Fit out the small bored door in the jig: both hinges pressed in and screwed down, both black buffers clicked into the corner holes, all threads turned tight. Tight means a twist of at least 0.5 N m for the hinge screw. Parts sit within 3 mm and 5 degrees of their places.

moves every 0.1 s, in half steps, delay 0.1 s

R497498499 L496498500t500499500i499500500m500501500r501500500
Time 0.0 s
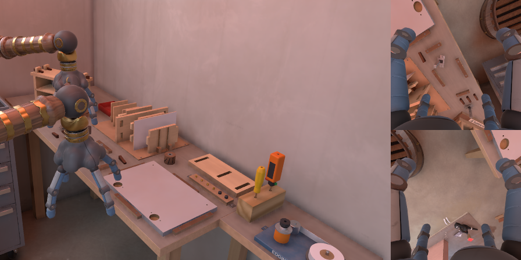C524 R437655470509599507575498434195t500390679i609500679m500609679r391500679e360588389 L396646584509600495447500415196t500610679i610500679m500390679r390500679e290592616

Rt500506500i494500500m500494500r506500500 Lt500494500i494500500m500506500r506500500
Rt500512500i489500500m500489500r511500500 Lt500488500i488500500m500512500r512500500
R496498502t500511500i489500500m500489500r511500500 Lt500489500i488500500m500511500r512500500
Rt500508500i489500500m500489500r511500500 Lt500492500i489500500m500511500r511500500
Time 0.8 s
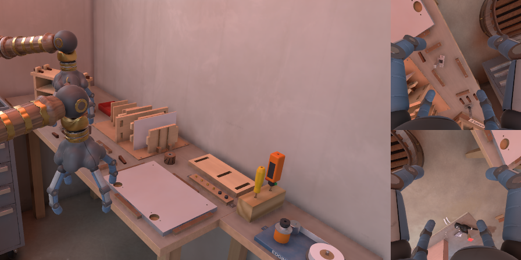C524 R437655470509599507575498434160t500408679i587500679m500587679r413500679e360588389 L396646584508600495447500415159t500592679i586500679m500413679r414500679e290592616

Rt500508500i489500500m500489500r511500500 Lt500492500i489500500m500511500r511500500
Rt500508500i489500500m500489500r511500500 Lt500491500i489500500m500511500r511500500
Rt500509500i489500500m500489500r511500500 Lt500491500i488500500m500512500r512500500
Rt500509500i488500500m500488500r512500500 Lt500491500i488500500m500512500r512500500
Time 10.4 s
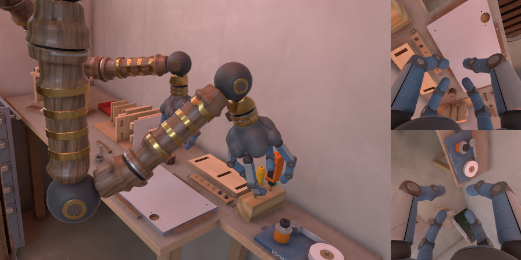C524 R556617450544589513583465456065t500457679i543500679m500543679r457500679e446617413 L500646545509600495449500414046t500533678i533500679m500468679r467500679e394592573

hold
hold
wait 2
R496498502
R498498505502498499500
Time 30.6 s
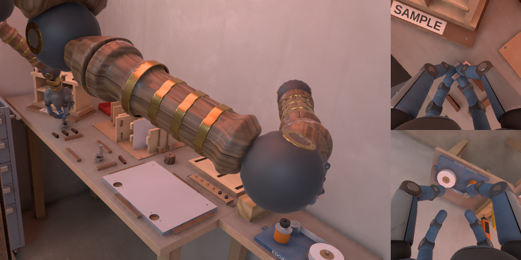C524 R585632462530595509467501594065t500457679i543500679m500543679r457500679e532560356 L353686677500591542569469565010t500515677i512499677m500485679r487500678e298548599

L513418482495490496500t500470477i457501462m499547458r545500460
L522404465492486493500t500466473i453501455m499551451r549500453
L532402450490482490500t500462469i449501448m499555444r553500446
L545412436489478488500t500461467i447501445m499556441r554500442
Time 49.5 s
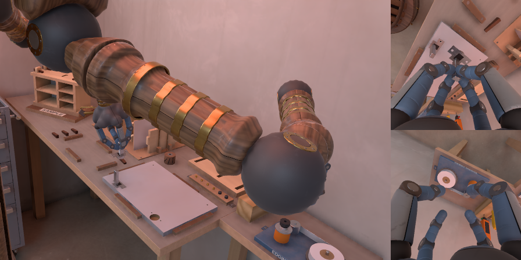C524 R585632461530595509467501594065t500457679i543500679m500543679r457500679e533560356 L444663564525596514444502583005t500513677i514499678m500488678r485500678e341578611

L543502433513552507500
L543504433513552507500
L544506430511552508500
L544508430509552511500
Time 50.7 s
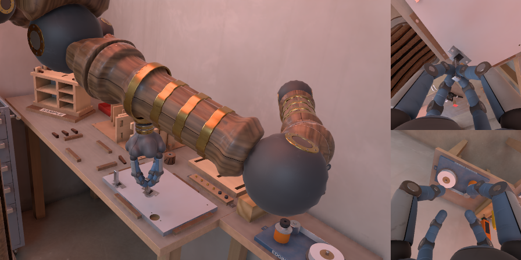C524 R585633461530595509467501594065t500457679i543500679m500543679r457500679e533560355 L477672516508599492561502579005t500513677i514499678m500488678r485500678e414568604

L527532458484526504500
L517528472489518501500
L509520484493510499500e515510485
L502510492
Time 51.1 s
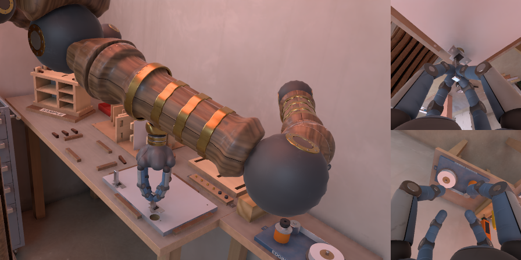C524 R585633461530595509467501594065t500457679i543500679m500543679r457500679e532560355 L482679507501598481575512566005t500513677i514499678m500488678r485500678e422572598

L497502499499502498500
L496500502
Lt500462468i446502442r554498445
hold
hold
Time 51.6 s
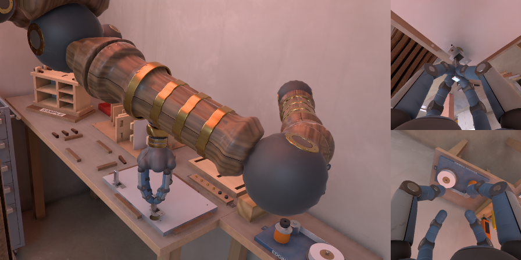C524 R585633461530595509467501594065t500457679i543500679m500543679r457500679e532560355 L483680507501598480576512564005t500513677i514499678m500488678r485500678e423572597

L496498500
L495498503
hold
hold
hold
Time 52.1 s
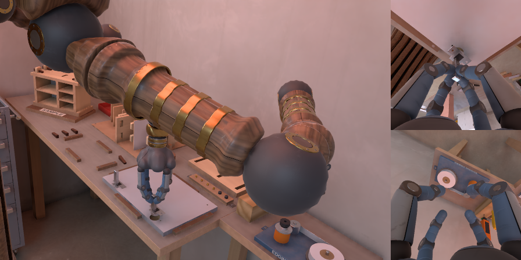C524 R585633461530595509467501594065t500457679i543500679m500543679r457500679e532560355 L483680507501598480576512564005t500513677i514499678m500488678r485500678e423572598

L497502499
L496506497
L496510497501502502500
L496510497
L497508499
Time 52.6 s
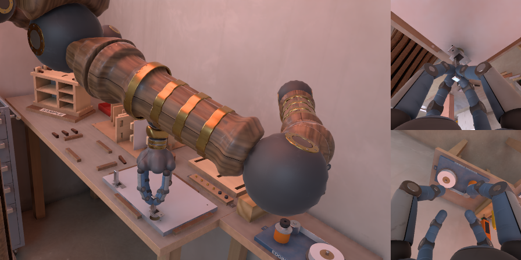C524 R585633461530595509467501594065t500457679i543500679m500543679r457500679e532560355 L483682507501598480576512564005t500513677i514499678m500488678r485500678e423573597

L497506499
L496506500
L496508502
L498508501
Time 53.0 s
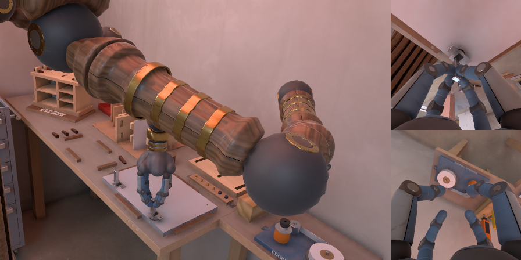C524 R585633461530595509467501594065t500457679i543500679m500543679r457500679e532560355 L482684506500598481576512564005t500513677i514499678m500488678r485500678e424574596

L497508499
L497506499
L497502499
hold
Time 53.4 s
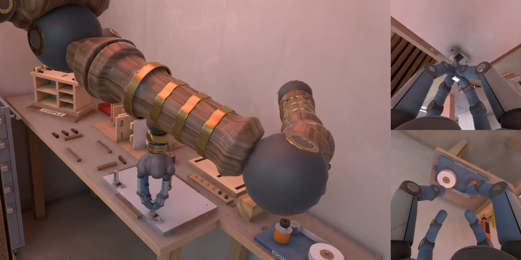C524 R585633461530595509467501594065t500457679i543500679m500543679r457500679e532560355 L482686506500598481576512564005t500513677i514499678m500488678r485500678e424575596

hold
L497498499500502500500
L497500499500504500500
L498502501
L496504502
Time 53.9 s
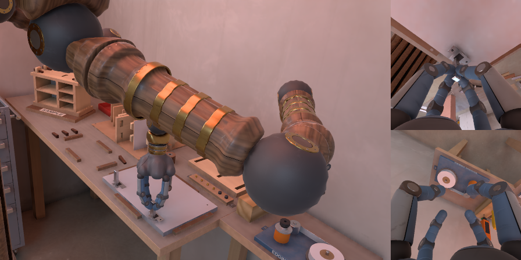C524 R585633461530595509467501594065t500457679i543500679m500543679r457500679e532560355 L482686506500598481577512563005t500513677i514499678m500488678r485500678e424575595

L496506500
L496508500
L496512500
L496516500
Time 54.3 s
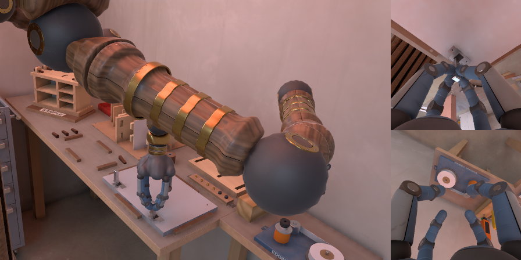C524 R585632461530595509467501594065t500457679i543500679m500543679r457500679e532560355 L483687506500598480577512562005t500513677i514499678m500488678r485500678e424575595

L496520500
L496522502t500461466i446501443m500554442r554500444
hold
hold
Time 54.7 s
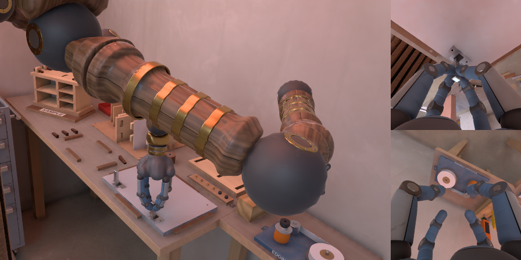C524 R585633461530595509467501594065t500457679i543500679m500543679r457500679e533560356 L483687507500598480577512562005t500512677i514499678m500488678r485500678e424576595

Lt500467474i452501456m500551449r548500457
Lt500480486i462501470m500533474r537500471
L496522500t500513504i511501504m500499498r487500505
Lt500561511i580501507m500437509r417500506
Lt500592503i624501486m501414505r376500484
Li610500475m501419498r394500475
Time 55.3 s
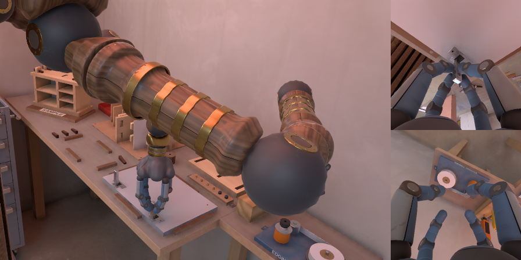C524 R585633461530595509467501594065t500457679i543500679m500543679r457500679e533560356 L482690507500598481577513562038t500533684i533500685m499476681r463500686e424577595

Lt500537491m500453491r448500475
Lt500513496i521500485m500478494r482500486
Lt500504498i508500493r491500492
L497498499t500502499r492500493
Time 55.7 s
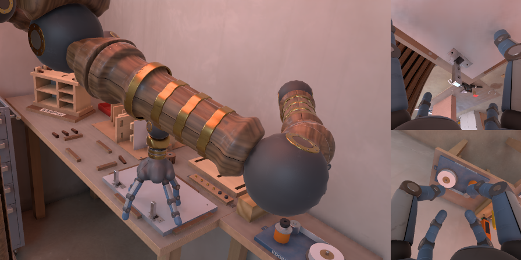C524 R585632461530595509467501594065t500457679i543500679m500543679r457500679e532560355 L482690506500598481577512562195t500608680i641500662m500394680r363500665e424577595

Lt500502499i503500497r493500494
L498498501t500494500m500503500r494500495
L498488501t500486500i501500499m500508499
L498480501m500511499
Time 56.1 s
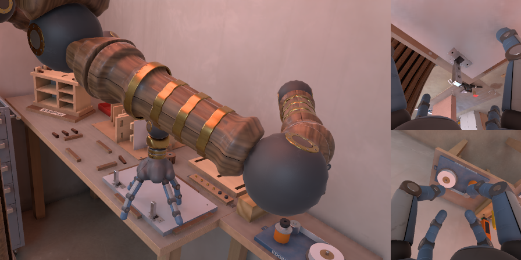C524 R585633461530595509467501594065t500457679i543500679m500543679r457500679e532560355 L482690506500598481577512562196t500608679i646500658m500391679r357500660e424577595

L497486499t500492499m500510499
L497494499t500495500m500511500
Lt500496500m500512500
L498496501t500495500m500512500
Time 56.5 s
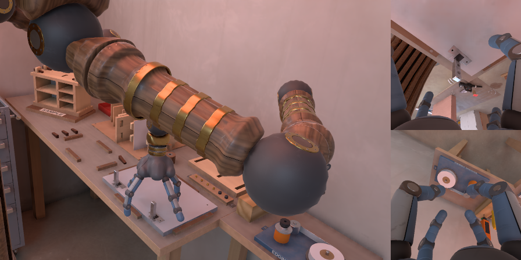C524 R585633461530595509467501594065t500457679i543500679m500543679r457500679e532560355 L482687506500598481577512562169t500594679i646500657m500405679r354500658e424576595

L498482501t500493500m500512500
L497462504t500493500m500512500
L506448519504494495500t500492500m500512500e500464516
L518444540511486491500t500492500m500512500
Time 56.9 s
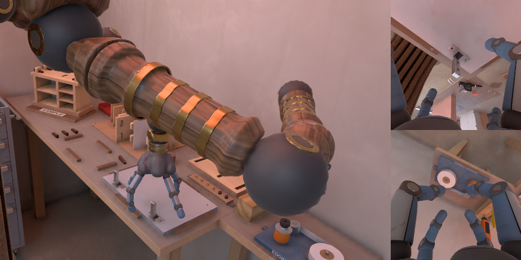C524 R585633461530595509467501594065t500457679i543500679m500543679r457500679e532560355 L483683507500598481577512562146t500586679i646500657m500421679r354500658e423574596

L530458563518476483500t500492500m500512500
L538476582522468474500t500492500m500512500
L540488590521464468500t500492500m500512500
L543496590518460467500t500491500m500512500
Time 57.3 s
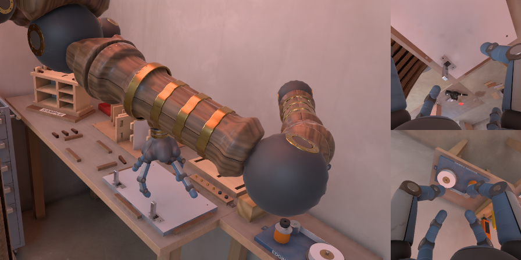C524 R585633461530595509467501594065t500457679i543500679m500543679r457500679e532560355 L490674520515599494565495575121t500576679i646500657m500435679r354500657e420567602

L547502597507456476500t500489500m500512500
L551508604496454484500t500488500m500512500
L555514609488452491500t500488500m500512495e462524510
L554520607485452497500t500488500m500512490
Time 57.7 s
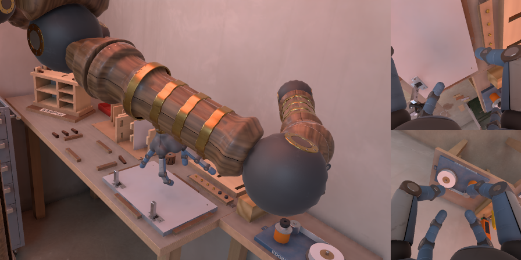C524 R585632461530595509467501594065t500457679i543500679m500543679r457500679e532560355 L502674543532595508535481592093t500562679i646500657m500450679r354500657e409572606

L552526602483456511500t500488500m500511487
L548534595481460524500t500488496m500512489
L544540581483466528500t500488491m500511494
L537544567489472526500t500489488m500510497
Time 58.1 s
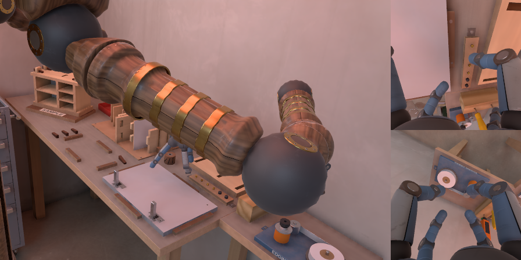C524 R585632461530595509467501594065t500457679i543500679m500543679r457500679e532560355 L514680565521598504502495600062t500547678i646500657m500466665r354500657e410575604

L525544550495478523500t500489488m500511499
L518546536498482517500t500489493m500505500
L508538523500488509500m500505500e542516461
L501524511502492504500t500495499m500503500
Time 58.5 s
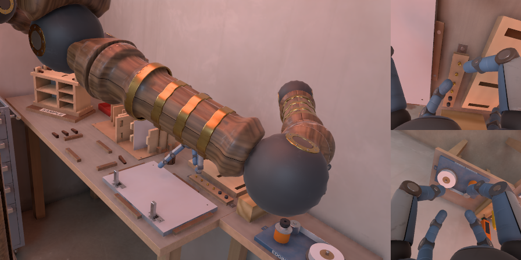C524 R585633461530595509467501594065t500457679i543500679m500543679r457500679e532560355 L520691577502600499484501599034t500531664i646500657m500478663r354500657e423580594

L498514505t500496500
L496510502t500496500
L498506501t500494500
L497504499t500495500
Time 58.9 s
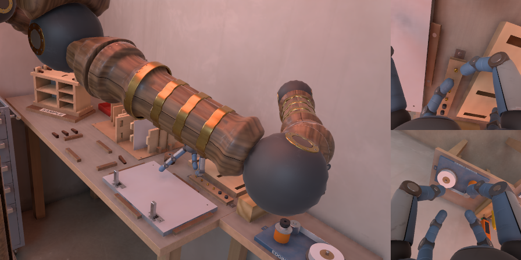C524 R585633461530595509467501594065t500457679i543500679m500543679r457500679e532560355 L521695579500600500480500598025t500525663i646500657m500480663r354500657e426582591

L497502499500500500500t500498498i499500501m500505497r501500501
Lt500499500i501500500m500500499r500499500
Lt500499500m500499500
Lt500499501
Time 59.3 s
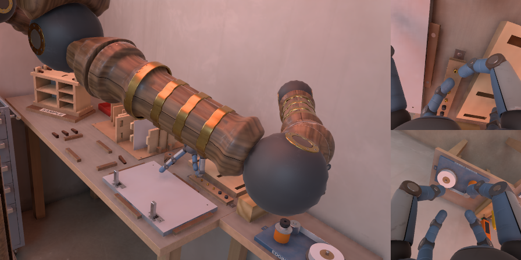C524 R585633461530595509467501594065t500457679i543500679m500543679r457500679e532560355 L521696579500600500480500598018t500520662i646500657m500483661r354500658e426582590

Li499500501m500499501
L497500499r500501500
L497504499
L497508499
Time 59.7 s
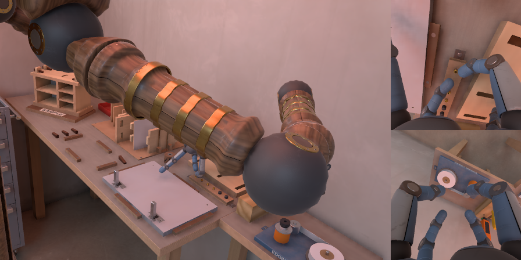C524 R585633461530595509467501594065t500457679i543500679m500543679r457500679e532560355 L521696579500600500480500598020t500520663i646500658m500481663r354500658e426582590

L497510499
L497512499
L497510499
L496506500
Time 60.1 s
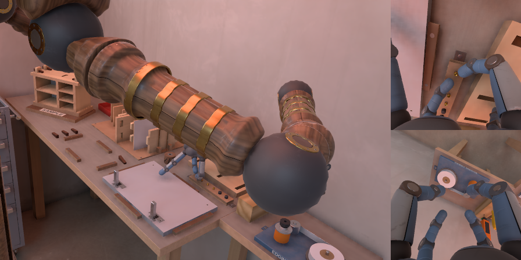C524 R585633461530595509467501594065t500457679i543500679m500543679r457500679e532560355 L521700579500600500480500598020t500520663i646500658m500481663r354500658e426584589

L496502502
hold
L497500499
hold
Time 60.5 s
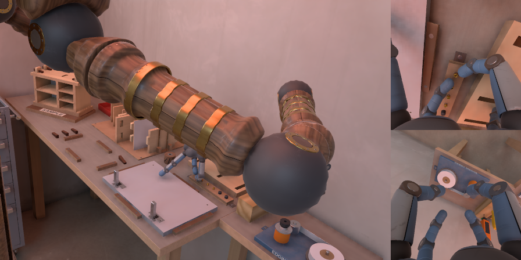C524 R585633461530595509467501594065t500457679i543500679m500543679r457500679e532560355 L521700579500600500481500598020t500520663i646500658m500481663r354500658e427584588

hold
Lt500499500m500501500
Lt500495500m500505500
hold
Lt500495500m500505500
Lt500495500m500505500
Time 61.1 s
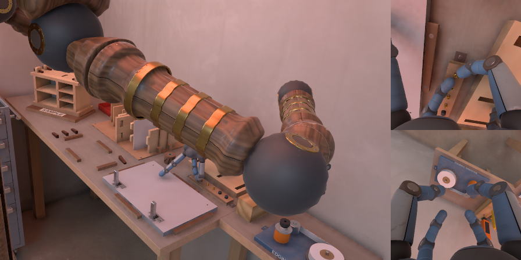C524 R585633461530595509467501594065t500457679i543500679m500543679r457500679e532560355 L521701579500600500480500598014t500517663i646500658m500483663r354500658e427585588

Lt500495500m500505500
Lt500495500m500505500
Lt500499499m500502499
Lt500499498i498500502m500503497r502500502
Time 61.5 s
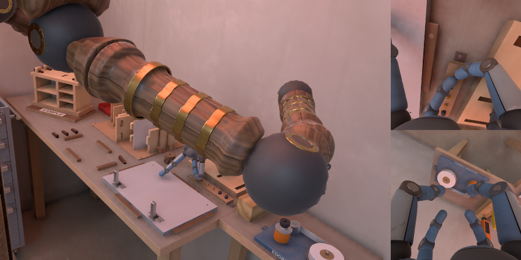C524 R585633461530595509467501594065t500457679i543500679m500543679r457500679e532560355 L521700579500600500480500598003t500511664i646500658m500488664r354500658e427584588

L496496500i496500503r504500504
L496492500i495500504r505500504
L498484501i496500503r504500504
L497478499i494500505r504500503
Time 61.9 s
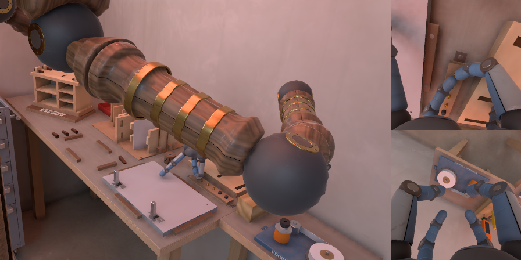C524 R585633461530595509467501594065t500457679i543500679m500543679r457500679e532560355 L521700579500600500480500598002t500511663i641500661m500489662r358500661e426584589

L495474503500502500500t500498499i494500505r505500503
L491470509501504497500e497482515
L475464525503514494500i499500501m500502499r504500503e472472536
L453460544508526486500
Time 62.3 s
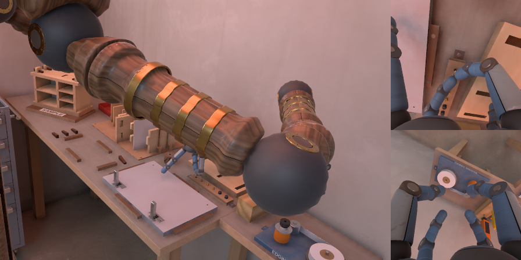C524 R585633461530595509467501594065t500457679i543500679m500543679r457500679e532560355 L520695580501600501482499598002t500511663i636500666m500489663r364500665e425581592

L432462542512534480500i502500498
L417466528515538478500i503500498
L412474510518540479500
L412482494520542482500i499500501e407472542
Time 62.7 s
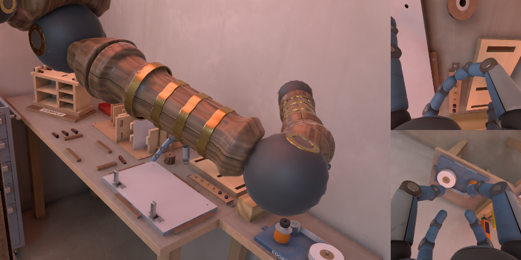C524 R585633462530595509467501594065t500457679i543500679m500543679r457500679e532560355 L507686588515598508506491599002t500510663i637500665m500489663r366500667e404574607

L411490479521546488500i499500501e426470532
L411494471519548497500i500500499
L412498469516548505500
L413500463516550507500
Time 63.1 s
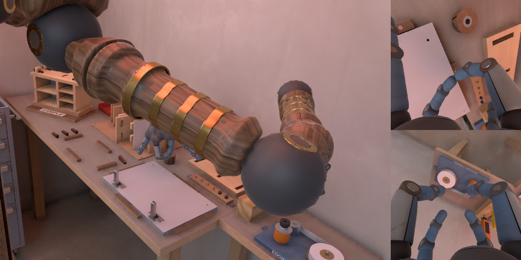C524 R585633461530595509467501594065t500457679i543500679m500543679r457500679e532560355 L488683585530594515538474589002t500510663i637500665m500489663r366500667e385568615

L414504461513550511500
L418506459510548515500
L421508457505546522500
L425510455499544528500e544448501
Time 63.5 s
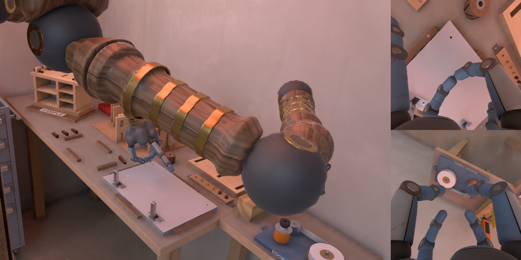C524 R585633461530595509467501594065t500457679i543500679m500543679r457500679e532560355 L470684576529595514570469564002t500510663i633500668m500489663r366500667e381559618

L428512457496542530500e522480499
L430516456493540529500e504508498
L433518457492534527500e505514497
L440518462492528523500e501518497
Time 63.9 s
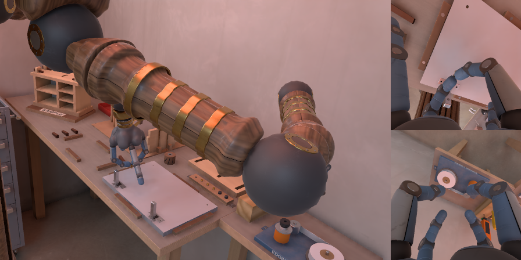C524 R585633461529595509467501594065t500457679i543500679m500543679r457500679e532560355 L453687566512599506592486537002t500510663i633500668m500489663r366500667e384554618

L454520471493522516500e494526497
L467518482496514509500
L479516491497506504500
L492514498498502501500
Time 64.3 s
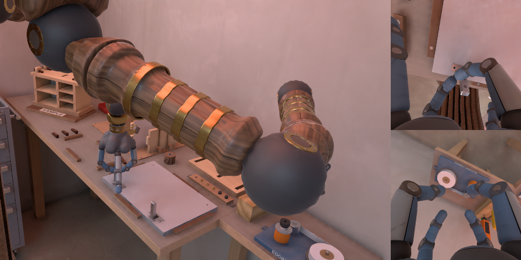C524 R585633461530595509467501594065t500457679i543500679m500543679r457500679e532560355 L442691559501600501598499520002t500510663i633500668m500489663r366500667e383559618

L498512501
L498508501
L497504499
L497502499
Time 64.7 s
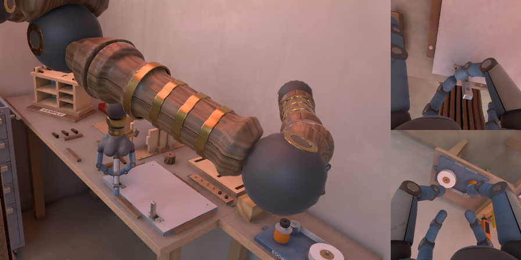C524 R585633461530595509467501594065t500457679i543500679m500543679r457500679e532560355 L442694559500600500598500519002t500510663i633500668m500489663r366500667e383560617

hold
hold
hold
L499502498
L499504498
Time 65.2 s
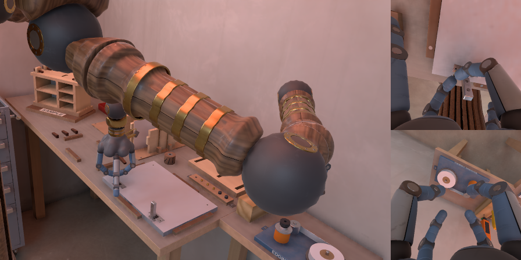C524 R585633461530595509467501594065t500457679i543500679m500543679r457500679e532560355 L442695559500600500598500519002t500510663i633500668m500489663r366500667e383561617

L497506499
L497506499
L497506499
hold
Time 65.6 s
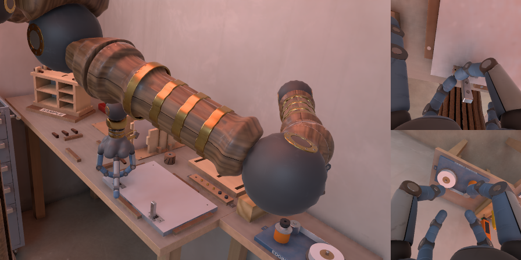C524 R585633461530595509467501594065t500457679i543500679m500543679r457500679e532560355 L442696558500600500598500519002t500510663i633500668m500489663r366500667e384562617

L498504501
L498504501
L496504500e494514497
L496504500e485520497
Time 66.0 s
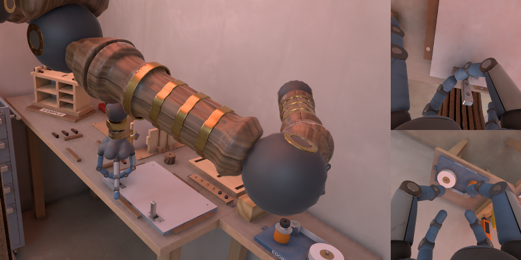C524 R585633461530595509467501594065t500457679i543500679m500543679r457500679e532560355 L442697558500600500598500519002t500510663i633500668m500489663r366500667e384562617

Le482522496
L498504501e484524495
L496506502e492514498
Le499508498
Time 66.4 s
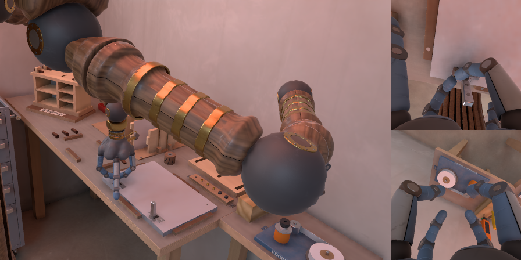C524 R585633461530595509467501594065t500457679i543500679m500543679r457500679e532560355 L442697558500600500598500519002t500510662i633500668m500489662r366500667e380567616

hold
hold
hold
L498500501
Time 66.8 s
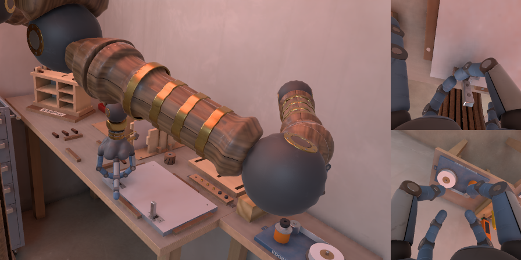C524 R585633461530595509467501594065t500457679i543500679m500543679r457500679e532560355 L442697558500600500598500519002t500510662i633500668m500488662r366500667e379567616

L498496501
L497492499
L497490499
L496490500
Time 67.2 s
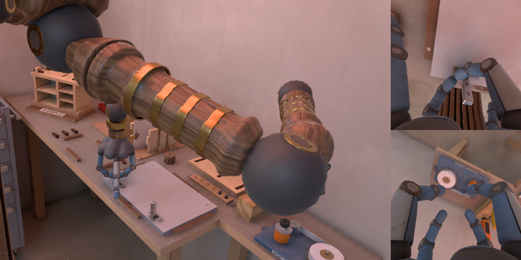C524 R585633461530595509467501594065t500457679i543500679m500543679r457500679e532560355 L442696558500600500598500519002t500510663i633500668m500489663r366500667e379566616

L496490500
L498492501
L498494501
hold
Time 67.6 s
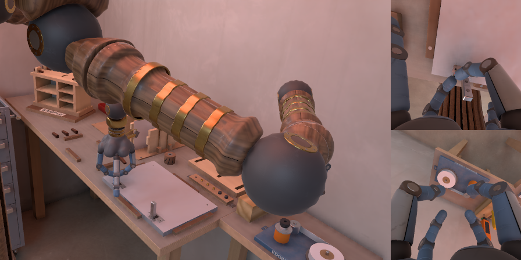C524 R585633461530595509467501594065t500457679i543500679m500543679r457500679e532560355 L442695559500600500598500519002t500510663i633500668m500489663r366500667e379565617

L497498499
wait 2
L496502500
L495506498
L495508498
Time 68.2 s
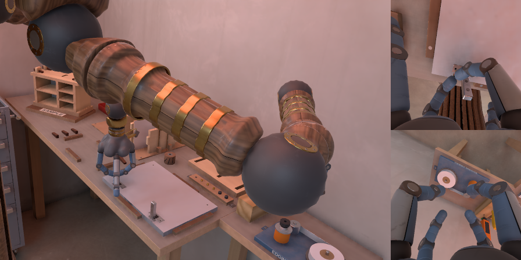C524 R585633461530595509467501594065t500457679i543500679m500543679r457500679e532560355 L442695559500600500598500519002t500510663i633500668m500489663r366500667e379565617

L497506499
L498504501
L498504501
L497504499
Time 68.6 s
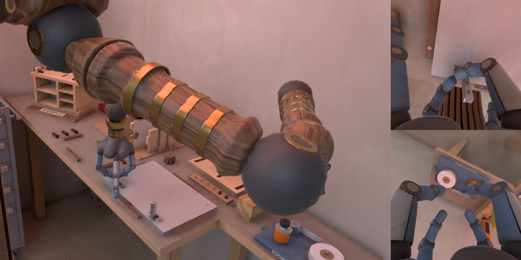C524 R585633461530595509467501594065t500457679i543500679m500543679r457500679e532560355 L442696558500600500598500519002t500510663i633500668m500489663r366500667e379566616

L496504500
L498502501m499503498
hold
L497500499
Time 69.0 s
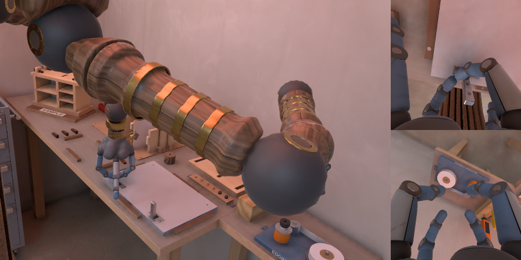C524 R585633461530595509467501594065t500457679i543500679m500543679r457500679e532560355 L442697558500600500598500519002t500510663i633500668m500489663r366500667e379567616

hold
L495500498
L496500500
L496500502
